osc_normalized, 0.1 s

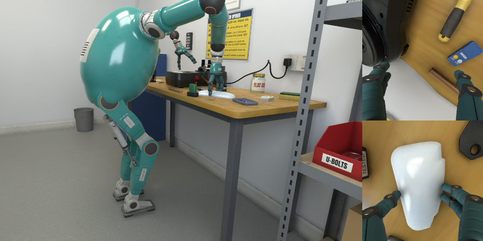R 349 -358 770, 1 0 -100, 90 44 1, 80, tips 0 -53 145, 12 45 146, -12 43 146. L 545 256 884, 37 -22 -90, -38 85 -36, 126, tips 0 75 146, 12 -74 147, -12 -74 147. Base. Camera -420 -1333 936, 49 83 -26, 87 -50 3

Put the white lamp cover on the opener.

[-0.027, 0.014, 0.000, -0.002, -0.002, -0.147, -0.03, 0.000, -0.006, 0.000, 0.000, 0.006, 0.000, 0.000, 0.007, 0.001, 0.000, 0.000, 0.000, 0.000, 0.000, 0.000, -1.00, 0.000, 0.000, 0.000, 0.000, 0.000, 0.000, 0.000, 0.000, 0.000, 0.000, 0.000, 0.000]
